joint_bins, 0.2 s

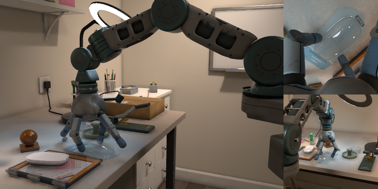R joints 72 -30 56 66 -1 60 -77, 482 -478 25, -2 4 -100, 81 59 0, 60, tips 0 -39 158, 122 0 140, 0 40 158, -123 0 139. Torso joints 539. Camera 638 340 316, -37 -92 -16, -93 37 0

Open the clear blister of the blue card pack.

141 108 107 159 135 99 129 70 128 129 127 128 128 128 128 127 127 128 128 128 128
